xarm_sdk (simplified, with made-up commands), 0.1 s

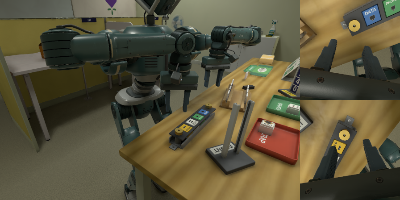R 373 -122 989, 0 0 -100, -56 -83 0, 46. L 294 158 989, 0 0 -100, -38 -92 0, 46. Base. Camera 740 -466 1266, -75 49 -45, 55 84 0
right.set_servo_cartesian([373.0, -122.3, 988.7, -179.9, -0.2, -34.3])
right.set_gripper_position(357)
left.set_servo_cartesian([294.0, 158.1, 988.8, 179.7, -0.1, -22.5])
left.set_gripper_position(357)
base.move(0.0, 0.0, 0.0)

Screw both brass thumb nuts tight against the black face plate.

right.set_servo_cartesian([372.7, -125.8, 999.4, -180.0, -0.3, -29.3])
left.set_servo_cartesian([292.1, 160.8, 999.1, 179.8, 0.3, -17.7])
